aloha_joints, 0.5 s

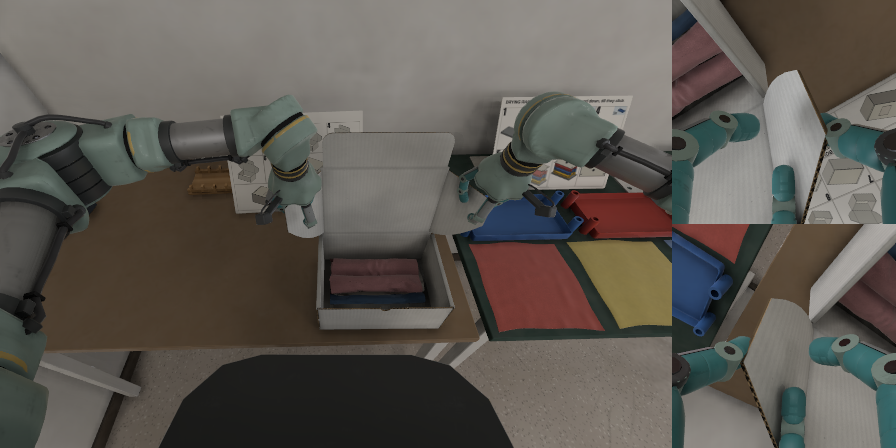R joints 76 55 -74 106 105 -104 -12, 539 -300 267, 26 2 -96, -8 100 0, 40, tips 0 -29 146, 24 14 146, -18 19 145. L joints 86 25 -88 106 -144 108 136, 526 74 267, 26 0 -97, 1 100 0, 40, tips 0 28 147, 24 -14 147, -25 -14 147. Torso joints 494. Base. Head 0 50. Camera 105 0 725, 64 0 -77, 0 -100 0
[1.494, 0.436, -1.536, 1.847, -2.506, 1.882, 2.371, 0.28, 0.000, 0.028, 0.147, 0.024, -0.014, 0.147, -0.025, -0.014, 0.147, 1.320, 0.952, -1.284, 1.856, 1.825, -1.812, -0.215, 0.28, 0.000, -0.029, 0.146, 0.024, 0.014, 0.146, -0.018, 0.019, 0.145, 0.494, 0.000, 0.000, 0.000, 0.001, 0.872]

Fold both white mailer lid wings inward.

[1.491, 0.406, -1.529, 1.704, -2.481, 1.840, 2.289, 0.27, 0.000, 0.024, 0.145, 0.024, -0.014, 0.147, -0.029, -0.008, 0.147, 1.326, 0.883, -1.274, 1.701, 1.820, -1.809, -0.293, 0.14, 0.000, -0.024, 0.145, 0.019, 0.011, 0.144, -0.019, 0.011, 0.144, 0.494, -0.028, 0.000, 0.000, 0.001, 0.872]
